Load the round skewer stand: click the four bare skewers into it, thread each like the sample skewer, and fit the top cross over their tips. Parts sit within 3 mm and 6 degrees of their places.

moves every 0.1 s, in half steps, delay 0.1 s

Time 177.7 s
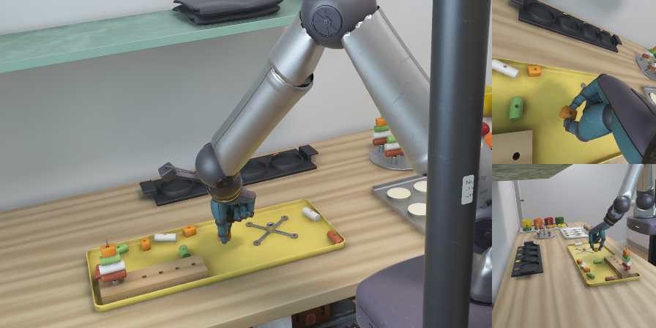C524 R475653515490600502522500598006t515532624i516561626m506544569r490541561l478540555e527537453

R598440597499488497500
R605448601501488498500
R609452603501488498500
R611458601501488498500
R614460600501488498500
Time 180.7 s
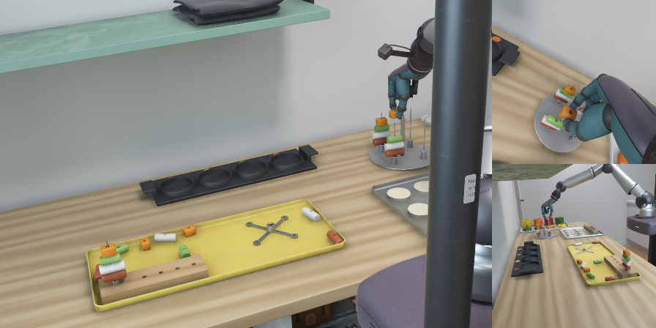C524 R579631600490599499482499598006t515532624i516561626m507544568r490541560l478540555e603550492

R498526495502502501500
R497536497
R499546497
R501550498
R501544498t501503500i500496499
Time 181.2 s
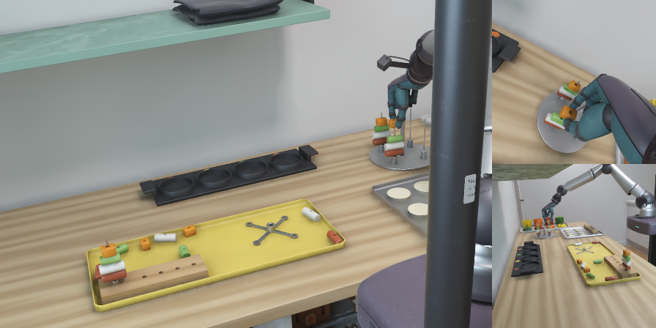C524 R578636600489599500483499599006t515532624i516561626m507544568r490541560l478540555e603551493

R501528498t500501500i500499500
R499514497t500499500i500501500
Rt500497500i500503500
Rt500496500i500505500
hold
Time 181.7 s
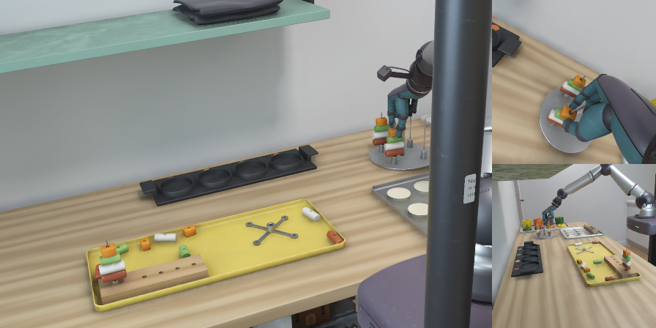C524 R578642600489599500483498599009t515529625i516563626m507544568r490541560l478540555e604553495

Rt500499500m500500502r500500502l500500502
R501498498r500498503
Rm500500502r500498503
Rm500500502r500499503l500500502
Rm500500502
Rm500500502
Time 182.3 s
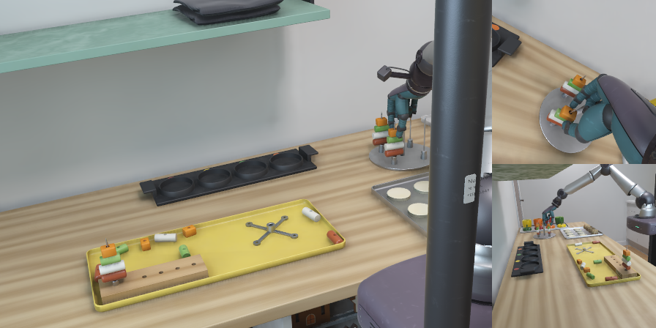C524 R578642600489599500483498599013t515527625i516567626m507544571r490540565l478540558e604553495

Rm500500502r500501501l501499501
Rm500500502
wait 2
R501472498
R498442495
R487410489502494501500
R470400481501486503500
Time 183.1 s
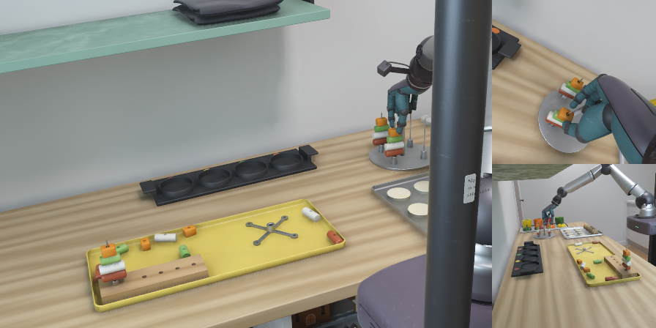C524 R578638600489599500483498599013t515527625i516567626m507544574r490541566l479539559e604552494

R446416467502472505500
R421442454504460508500e528492474
R402470441504452508500e536502483
R393486436504448508500
R385496433503446510500
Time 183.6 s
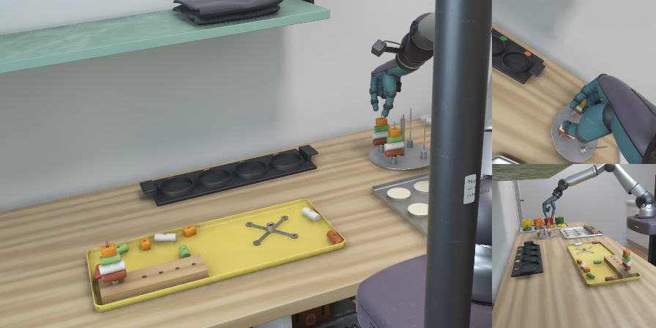C524 R566625593486599499463496593013t515527625i516567626m507544574r490541566l479539559e606548488

R380502429502446511500
R377506428502446511500
R373508425502446511500
R370512424501448511500
R366512422500448513500
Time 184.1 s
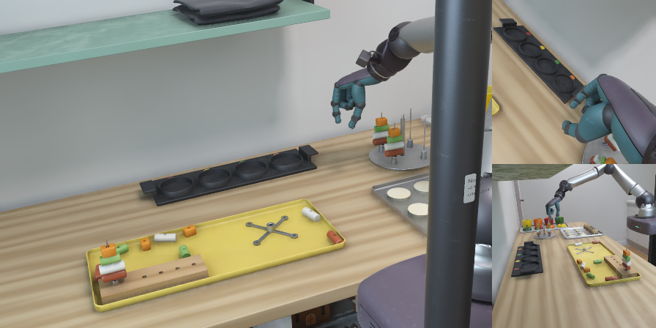C524 R542626580481598495433491573013t515527625i516567626m507544574r490541566l479539559e611552489

R364514422498450512500
R364512422498450512500
R364514422496452511500
R364514422496454511500
R364514422497456509500
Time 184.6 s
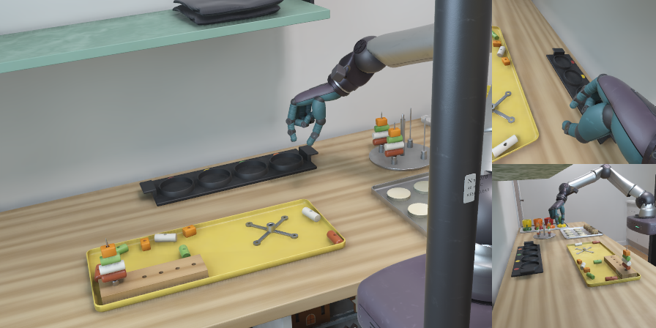C524 R516629565477596486413486548013t515527625i516567626m507544574r490541566l479539559e609558496

R364514422497458509500
R364514422495460509500e439548555
R364516422495464509500
R364516422494466511500
R364516422495466509500
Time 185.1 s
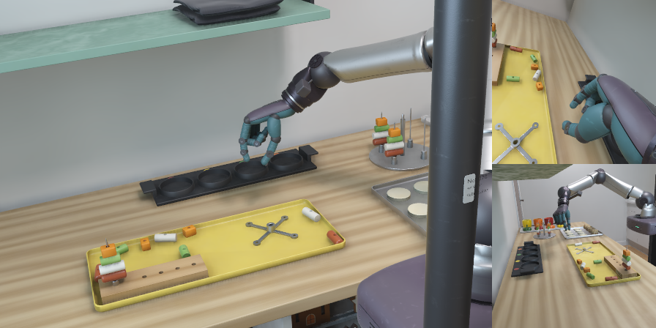C524 R489632551476594477405481523013t515527625i516567626m507544574r490541566l479539559e598566507

R364516422493468508500
R364516422493470508500
R366516422493472508500
R366518422493474508500
R366518422493476508500
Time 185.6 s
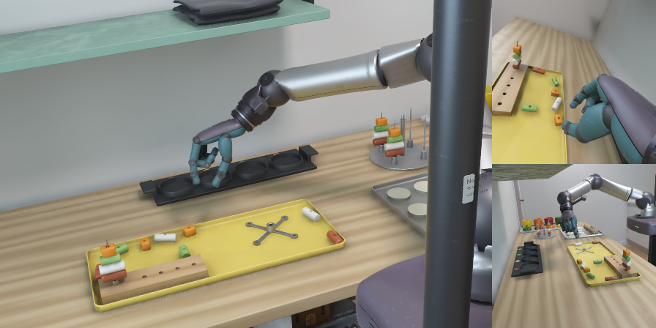C524 R462635536477592468403477504013t515527625i516567626m507544574r490541566l479539559e580575515

R364518422493478508500
R367520421493480508500
R366520422493482508500
R368524423491484508500
R368528423490488509500
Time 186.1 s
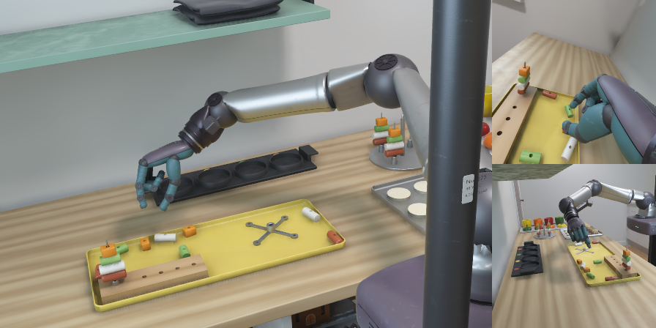C524 R436639521478589460404472491013t515527625i516567626m507544574r490541566l479539559e557585517

R372540424490490509500
R382550430493492508500
R411560446496494507500e409576471
R443562463
R471548480499500504500
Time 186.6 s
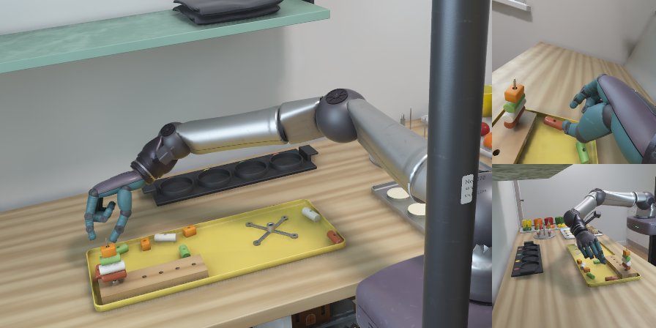C524 R414647509477586454407467486013t515527625i516567626m507544574r490541566l479539559e534597512

hold
hold
hold
hold
hold
hold
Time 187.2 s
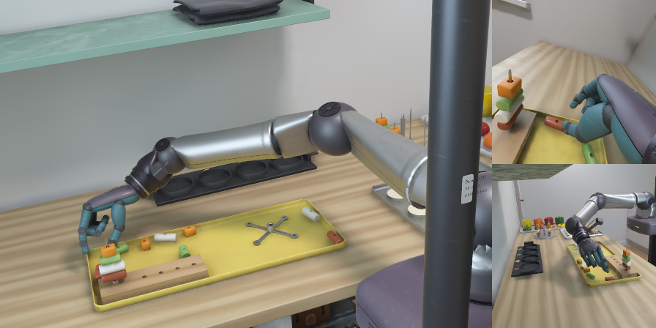C524 R410653507475585454407466487013t515527625i516567626m507544574r490541566l479539559e531603511

hold
R504496499
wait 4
R508506484
R510516470
R511528468
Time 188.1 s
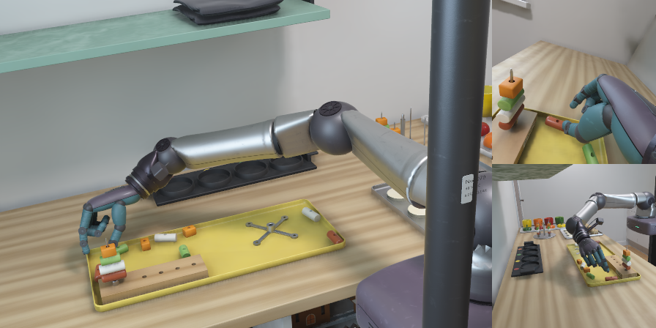C524 R410653506475585454407466487013t515527625i516567626m507544574r490541566l479539559e531603511

R508534475
R506536487
R504532493
R503522497
hold
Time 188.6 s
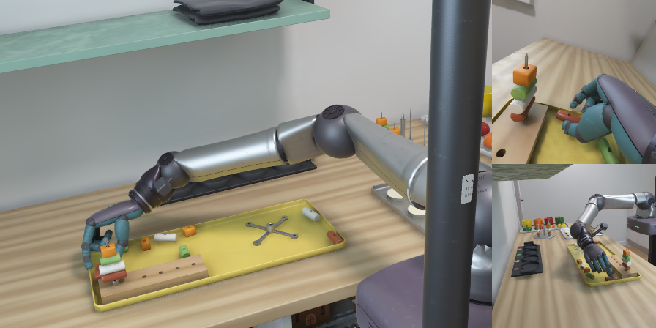C524 R412660502475585454407466487013t515527625i516567626m507544574r490541566l479539559e533605512

hold
Rt500506500i500493500
hold
Rt500505500i500494499
Rt500504499i501494498
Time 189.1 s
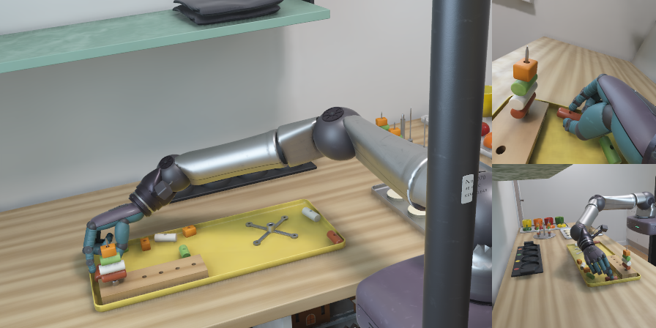C524 R412661502475585454407466486005t515532625i516561626m507544574r490541566l479539559e533606512

Rt499503499i500498499
hold
hold
Rt500503500
Ri500497499
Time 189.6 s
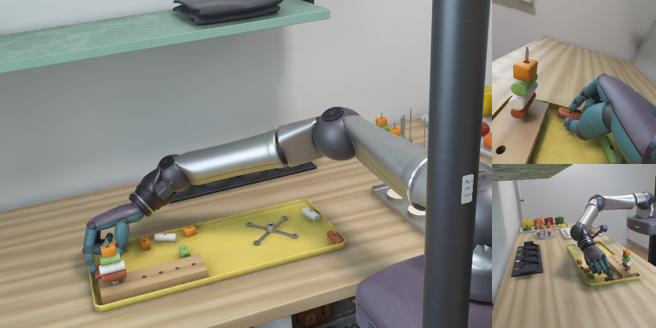C524 R412661502475585454407466487004t515533624i515560626m507544574r490541566l479539559e533606512

R503484499t501505499i501495499m500500498r500500498l500500499
R504460501m500500497r500500497l500500498
R521434513496502499500m500500497l500500497
R547418535492504499500t500503499i500497499
R577418560488508498500
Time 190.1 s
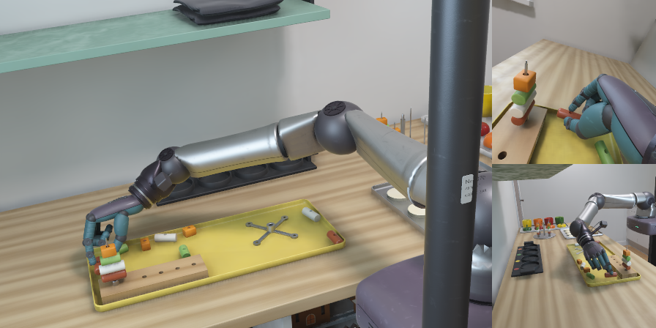C524 R413655503475585453407466487003t515534625i516560626m507544571r491540563l479539557e533603513

R600430579484508499500t500502499
R616442588482510498500i500498499m500499501l500500501
R623454593481512500500i500498500r499500501
R627460592481514500500t501505499i501496499r499500500e614492526
R630466591483516500500i501495499m500500499r500500499l500501499e616494521
